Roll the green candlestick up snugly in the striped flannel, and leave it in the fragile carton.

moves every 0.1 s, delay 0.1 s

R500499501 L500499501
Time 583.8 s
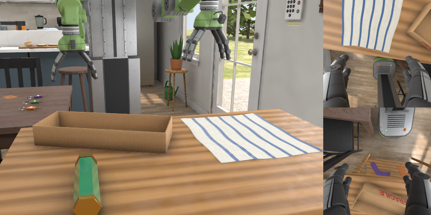C516 R420547524500600500593500537126t518426647i518574647m482574647r482426647e407511596 L539527508500600500407500463126t518574647i518426647m482426647r482574647e516480580

hold
Re500505497 Le501499499
hold
hold
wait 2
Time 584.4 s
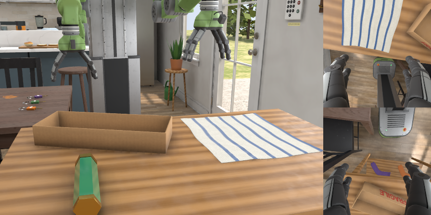C516 R420547524500600500593500537126t518426647i518574647m482574647r482426647e407512595 L539527508500600500407500463126t518574647i518426647m482426647r482574647e516480580

hold
B504503499
B511507496
B520513493
L503502499 B529519491
B536524489
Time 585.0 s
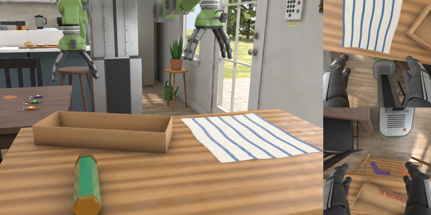C516 R421547522501600500593500536126t518426647i518574647m482574647r482426647e411512593 L541526505500600500407500464126t518574647i518426647m482426647r482574647e519480577

B543528487
B548531485
R500500501 B552533483
B555535482
B556536482
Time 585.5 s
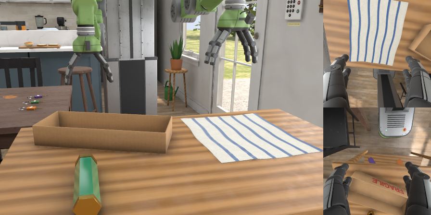C516 R438547507500600500595500532126t518426647i518574647m482574647r482426647e430512579 L557527485500600500405500468126t518574647i518426647m482426647r482574647e538480558

B557536482
B556535482
B553534483
B549532484
B544529486
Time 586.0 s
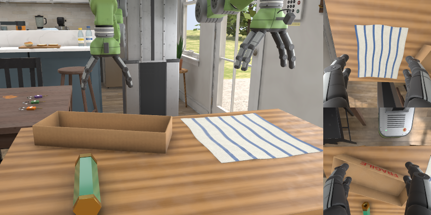C516 R458548488500600500597500525126t518426647i518574647m482574647r482426647e454512560 L574528457500600500403500474126t518574647i518426647m482426647r482574647e560480532

B539525487
B531521490
B524516492
B515510495
B507504498
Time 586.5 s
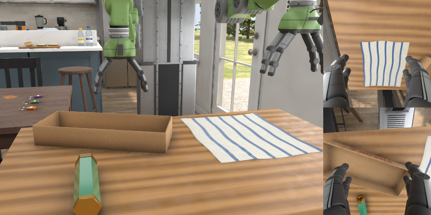C516 R470548474500600500598500521126t518426647i518574647m482574647r482426647e469512547 L585528439500600500402500478126t518574647i518426647m482426647r482574647e574480515

hold
hold
hold
hold
hold
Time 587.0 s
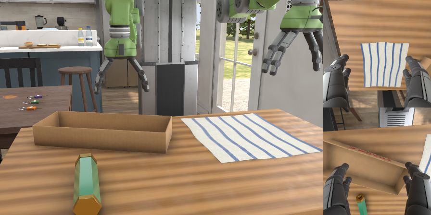C516 R470547474500600500598500521126t518426647i518574647m482574647r482426647e470512546 L585527438500600500402500479126t518574647i518426647m482426647r482574647e575480513

hold
hold
hold
hold
R499498494499500501500t500505500i500495500m500495500r500505500 L497500510500494500500t500495500i500505500m500505500r500495500
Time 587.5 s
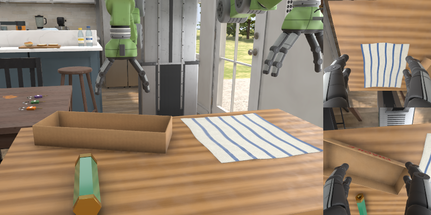C516 R470548473500600500598500521126t518426647i518574647m482574647r482426647e470512545 L586527437500600500402500479126t518574647i518426647m482426647r482574647e575480513

R500497484498499503500t500510500i500490500m500490500r500510500e501498484 L495502517500488500500t500489500i500511500m500511500r500489500
R500497476498499504500t500511500i500489500m500489500r500511500 L493503524500484500500t500488500i500512500m500512500r500488500
R500496472497499504500t500510500i500489500m500489500r500511500 L492503528500484500500t500490500i500511500m500511500r500489500
R499495468497499504500t500507500i500489500m500489500r500511500 L490504533500483500500t500493500i500511500m500511500r500489500
R499494466496499504500t500506500i500489500m500489500r500511500 L489504536501482500500t500495500i500511500m500511500r500489500
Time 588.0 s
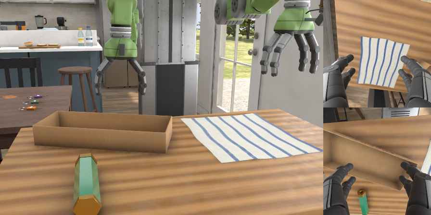C516 R470547464495600498597505522107t518438647i518562647m482562647r482438647e470512538 L583528446500600499408500460106t518561647i518439647m482439647r482561647e573485521

R499494465496500505500t500505500i500489500m500489500r500511500 L489505537501481500500t500495500i500511500m500511500r500489500
R500494465496499505500t500506500i500489500m500489500r500511500 L489505537501481500500t500494500i500511500m500511500r500489500
R500494464496499505500t500507500i500489500m500489500r500511500 L489505537501480500500t500493500i500511500m500511500r500489500
R499494464496499504500t500508500i500489500m500489500r500511500 L489505537501480500500t500492500i500511500m500511500r500489500
R499495465496499505500t500509500i500496500m500496500r500504500e502498482 L489505537501479501500t500491500i500512500m500512500r500488500e495514530
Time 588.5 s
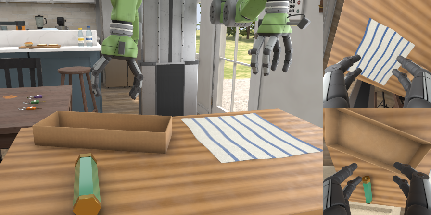C516 R469544446487599493596514523081t518448647i518545647m482545647r482455647e472511522 L577531464501600499426500432081t518552647i518455647m482455647r482545647e570491538

R499494465496499505500t500509500i500496500m500496500r500504500e503496487 L489505537501479501500t500491500i500512500m500512500r500488500e496514530
R500494465496499505500t500509500e505483474 L489505537501479500500t500491500i500512500m500512500r500488500e496513530
R500493463497499505500t500501500i500492499m500492499r500508499e505482472 L489505538501480500500t500491500i500512500m500512500r500488500e496509532
R500494464496499505500t500509498i500481496m500481496r500519496 L489505537501480500500t500488500i500506500m500506500r500494500e497506533
R499496464496499504500t500502499i500498499m500498499r500502499 L489506537501480500500t500488500i500505500m500505500r500495500
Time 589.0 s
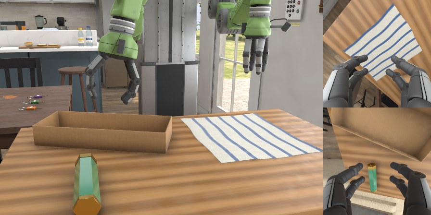C516 R468541427479597487594524523061t518460647i518537647m482537647r482463647e474504508 L572533483500600499456499410050t518538647i518472647m482472647r482528647e567498555

R499495464496499504500t500502500i500505501m500505501r500495501 L489505537501480500500i500502500m500502500r500498500
R499494464496499505500 L489505537501480501500t500494498i500512497m500512497r500488497
R500495466496499505500i500506501m500506501 L489506537501480501500t500497500i500501500m500501500r500499500
R500495467496499504500 L490506536501481500500t500495499i500505499m500505499r500495499
R500495470496499504500r500499500 L491505533501482500500t500498501i500495501m500495501r500505501
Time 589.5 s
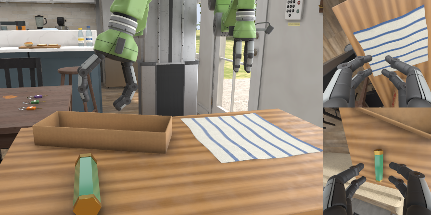C516 R468539408471594482592533523058t518463647i518536647m482536647r482464647e477499493 L567535501500600499490499401027t518525646i518482646m482482646r482518646e566502573

R499496473496499504500 L492504528501483500500
R499497479496499504500 L493504523501484501500
R500498484497499503500 L494503518501486500500
R500499491498499502500 L496502511501491500500
hold
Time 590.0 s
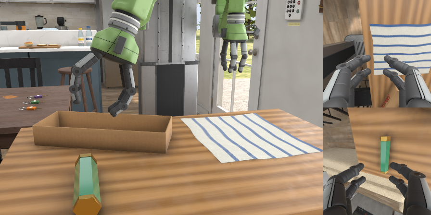C516 R467538394465591477589540523059t518463647i518537647m482537647r482463647e479493484 L563537514500600500519499402030t518523647i518477646m482477646r482523646e568503586

R500499501 L500500502
hold
hold
hold
R500498502
hold
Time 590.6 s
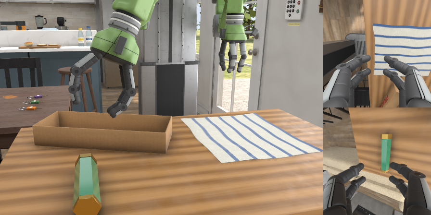C516 R467538393465590476589541523059t518463647i518537647m482537647r482463647e479492484 L562538515500600500522500402030t518523647i518477647m482477647r482523647e568503586

L500499502
R500499502
hold
L500500501
R500501501 L500502501
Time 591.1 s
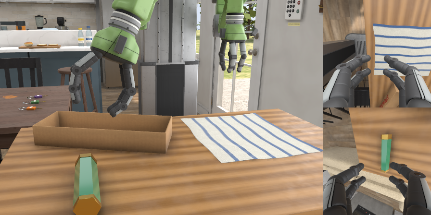C516 R467537394465590476589541523059t518463647i518537647m482537647r482463647e479493484 L562538515500600500522500402030t518523647i518477647m482477647r482523647e568503587

R500507501e500503500 L500508501e500506500
R500515501e500511500 L500515501e500514500
R500522502e500520500 L500522501e500522500
R500527501e500525500 L500528501e500527500
R500526501e500525499 L500527501e500526500
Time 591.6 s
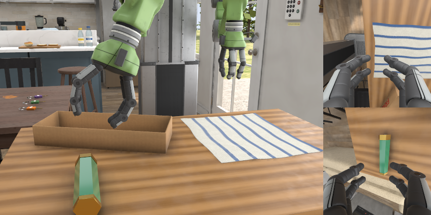C516 R467545394465590476589541523059t518463647i518537647m482537647r482463647e479497484 L562545515500600500522500402030t518523647i518477647m482477647r482523647e568508587

R500524501e500524499 L500524501e500524499
R500522501e500523499 L500522501e500524499
R500523502e500523499 L500524502e500525499
R500522501e500523499 L500522501e500523499
R500518501e500521499 L500518501e500519499
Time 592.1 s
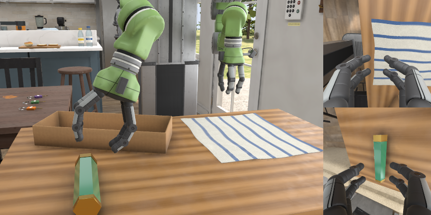C516 R467558394465590476589541523059t518463647i518537647m482537647r482463647e479510485 L562558515500600500522500402030t518523647i518477647m482477647r482523647e568521587

R500510501e500515499 L500511501e500512499
hold
hold
L500499501
hold
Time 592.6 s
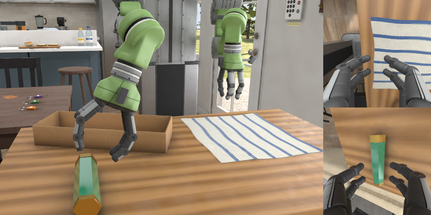C516 R467561394465590476589541523059t518463647i518537647m482537647r482463647e479516484 L562562515500600500522500402030t518523647i518477647m482477647r482523647e568526587

hold
R498508496
R495518491
R492526489
R490528490500500500500
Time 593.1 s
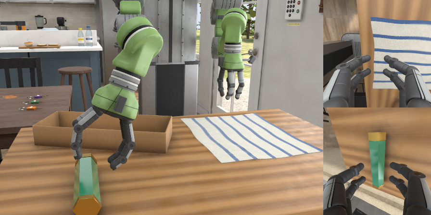C516 R466566391464590477588541523059t518463647i518537647m482537647r482463647e479516483 L562562515500600500522500402030t518523647i518477647m482477647r482523647e568526587

R490526493
R492520495t500503500i500497500m500497500r500503500
R495513498t500505499i500493499m500493499r500507499
R497507499t500502500i500498500m500498500r500502500
R498505501t500505499i500493499m500493499r500507499
